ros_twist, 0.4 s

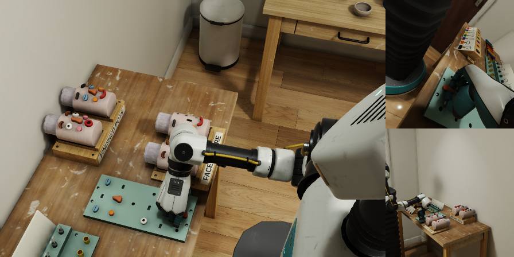R 310 -263 14, 0 0 -100, 0 100 0, 1, tips 18 35 106, 19 58 108, 7 44 68, -9 40 61, -21 39 55. Base. Camera 140 286 1107, 15 -60 -78, -97 -25 1

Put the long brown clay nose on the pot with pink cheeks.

twist: {linear: {x: 0.008, y: -0.023, z: 0.067}, angular: {x: 0.00, y: 0.02, z: 0.00}}
gripper: {position: 0.000}
thumb: {thumb_x: 0.000, thumb_y: 0.000, thumb_z: 0.000}
index: {index_x: 0.000, index_y: -0.004, index_z: -0.001}
middle: {middle_x: 0.000, middle_y: 0.000, middle_z: -0.007}
ring: {ring_x: -0.002, ring_y: 0.002, ring_z: -0.002}
little: {little_x: -0.001, little_y: 0.003, little_z: -0.004}
cmd_vel: {linear: {x: 0.000, y: 0.000}, angular: {z: 0.000}}
